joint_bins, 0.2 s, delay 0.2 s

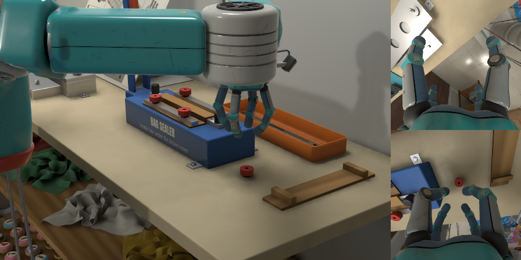R joints 70 67 -63 104 -90 89 24, 463 -302 93, -1 1 -100, -89 -45 0, 36, tips 0 -25 123, 25 0 123, 0 24 123, -25 0 123. L joints 72 91 -52 130 -73 93 -32, 339 336 190, 0 0 -100, 0 -100 0, 126, tips 0 73 123, 73 0 123, 0 -73 123, -73 0 123. Torso joints 387. Camera -275 -1090 495, 58 73 -35, 78 -63 -2

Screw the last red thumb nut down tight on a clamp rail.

125 127 126 128 124 124 118 74 128 128 128 128 128 128 128 128 128 128 128 128 128 128 128 128 128 128 128 255 128 128 128 128 128 128 128 128 128 128 128 128 128
